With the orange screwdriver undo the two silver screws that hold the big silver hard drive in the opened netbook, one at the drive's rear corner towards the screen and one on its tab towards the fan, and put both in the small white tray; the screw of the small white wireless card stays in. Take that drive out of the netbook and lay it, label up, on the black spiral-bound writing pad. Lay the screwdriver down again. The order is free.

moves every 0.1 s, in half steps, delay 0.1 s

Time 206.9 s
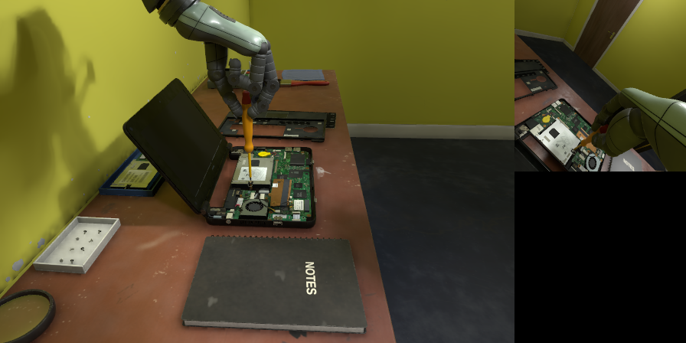C529 R493550391507600499600494506004t519545648i530566650m507569649r486552567e531458358

hold
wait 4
R501500498t501517494m500491496
hold
R500500500
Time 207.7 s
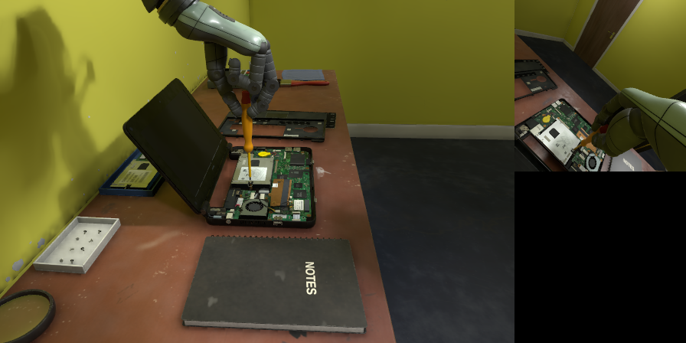C529 R493550391507600499600493506004t519545648i530566650m507569649r486552567e531458358

hold
Rt501511496i499494498m501493497
hold
hold
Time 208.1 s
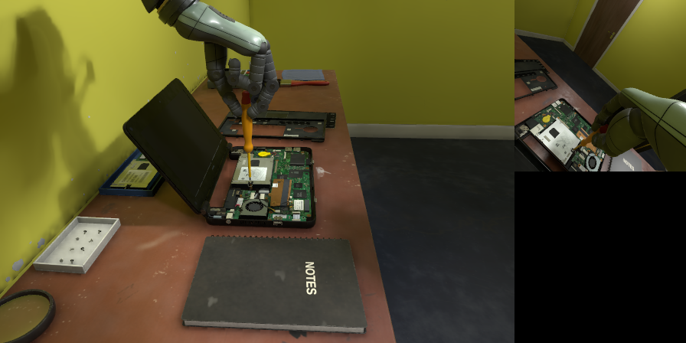C529 R493550391507600499600493506004t519545648i531566650m507569650r486552567e531458358

R502500499m500493497
R501500498
hold
R500500500
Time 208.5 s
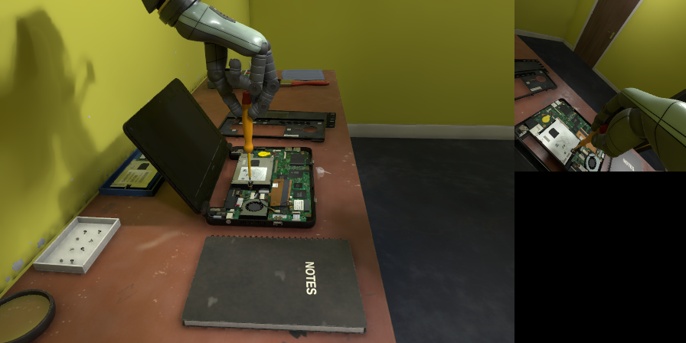C529 R493550391507600499600493506004t520544648i531566650m508569650r486552567e531458357

hold
hold
hold
R501498498
R503498497
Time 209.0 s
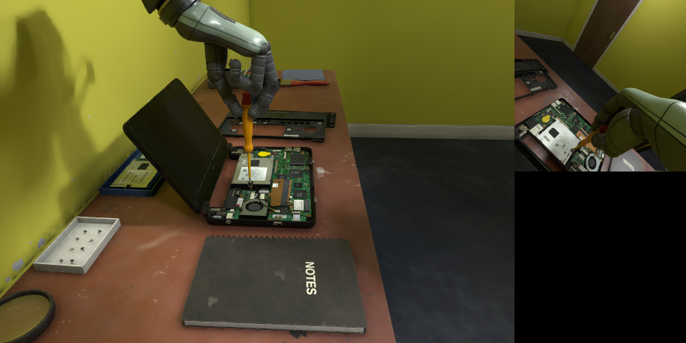C529 R493550391507600499600493506004t520544648i531566650m508569650r486552567e531458357

hold
hold
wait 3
R500500500
hold
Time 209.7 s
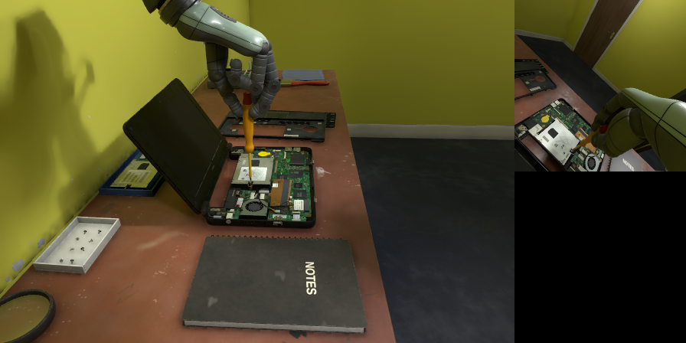C529 R493550390507600499600493506004t520544648i531566650m508569650r486552567e533460357

hold
R500500500
hold
hold
R500500500
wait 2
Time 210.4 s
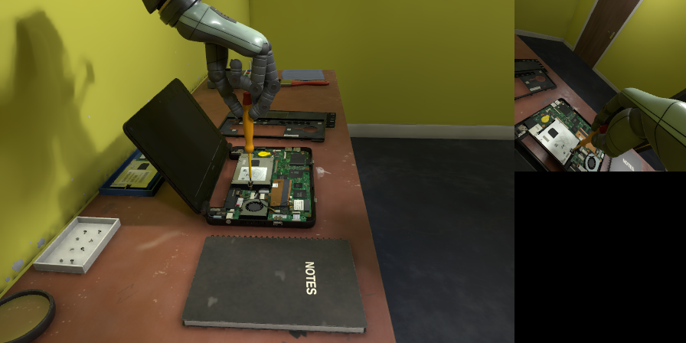C529 R493550390507600499600493506004t520544648i531566650m508569650r486552567e532459357

R500502500
R500506500
hold
Rt502514495i498493497m499492496
